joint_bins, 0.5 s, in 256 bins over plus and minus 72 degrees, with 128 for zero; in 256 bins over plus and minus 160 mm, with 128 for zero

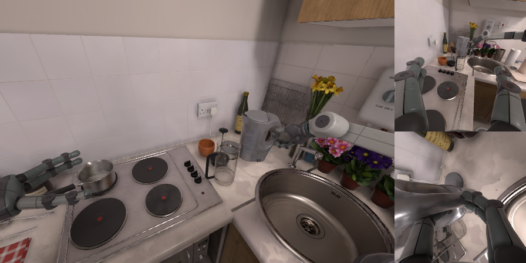R joints 67 108 -76 90 -59 36 -58, 502 -680 191, 72 0 -70, -62 -45 -64, 9, tips 0 -12 144, 12 11 147, -12 17 147. L joints 24 23 -4 117 -83 71 -130, 461 65 330, 20 -98 -7, -98 -21 6, 126, tips 0 75 145, 12 -74 147, -12 -74 147. Torso joints 297. Camera 118 -46 599, 76 -41 -51, -46 -89 3

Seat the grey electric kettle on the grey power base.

117 103 159 114 73 141 188 0 128 126 129 128 127 128 128 128 128 128 128 128 128 128 128 128 255 128 128 128 128 128 128 128 128 128 128
